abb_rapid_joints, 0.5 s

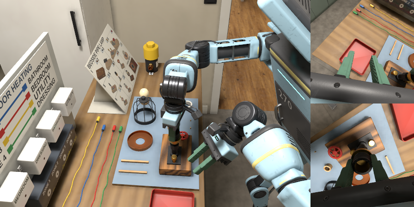R joints 106 11 -77 78 83 -101 97, 527 -21 171, 1 0 -100, 51 86 0, 36. L joints 108 44 -79 129 -130 96 84, 507 177 239, 70 7 -71, 9 -100 -1, 35. Torso joints 461. Base. Camera 680 700 927, -10 -76 -64, -99 16 -4
T_ROB_R: MoveAbsJ [105.7,10.6,-77.2,77.9,83.3,-101.0,97.1], vmax, fine, tool0;
T_ROB_R: g_MoveTo 36.2;
T_ROB_L: MoveAbsJ [108.4,44.2,-79.3,128.7,-129.7,96.1,84.1], vmax, fine, tool0;
T_ROB_L: g_MoveTo 35.0;
Set_torso [461.5];
Set_base [0.0,0.0,0.0];

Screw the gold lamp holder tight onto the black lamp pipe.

T_ROB_R: MoveAbsJ [104.6,10.2,-76.2,77.6,82.3,-101.9,157.7], vmax, fine, tool0;
T_ROB_R: g_MoveTo 24.5;
T_ROB_L: MoveAbsJ [108.2,44.3,-79.5,128.7,-129.8,95.9,84.1], vmax, fine, tool0;
Set_torso [462.6];
Set_base [0.0,0.1,0.0];
